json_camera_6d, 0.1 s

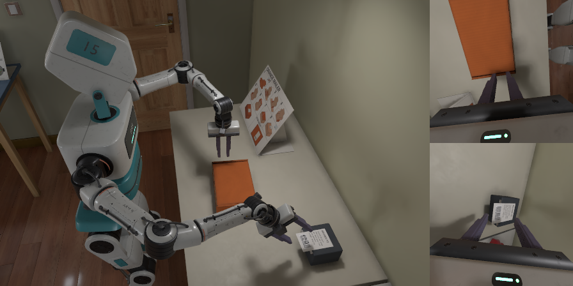R 294 321 1158, 66 47 58, 73 -59 -36, 76. L 38 46 1450, 2 74 67, -100 7 -5, 27. Base. Camera 1156, -2 -74 -67
{"right": {"position": [0.294, 0.321, 1.158], "rotation": [-0.176, -0.661, 0.730, 0.728, -0.587, -0.356], "gripper": 0.076}, "left": {"position": [0.038, 0.046, 1.450], "rotation": [0.079, 0.667, -0.741, -0.997, 0.067, -0.045], "gripper": 0.027}, "base": [0.000, 0.000, 0.000]}

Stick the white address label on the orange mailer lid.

{"right": {"position": [0.304, 0.328, 1.168], "rotation": [-0.178, -0.657, 0.733, 0.717, -0.596, -0.360], "gripper": 0.076}, "left": {"position": [0.038, 0.046, 1.450], "rotation": [0.079, 0.667, -0.741, -0.997, 0.067, -0.045], "gripper": 0.027}, "base": [0.000, 0.000, 0.000]}
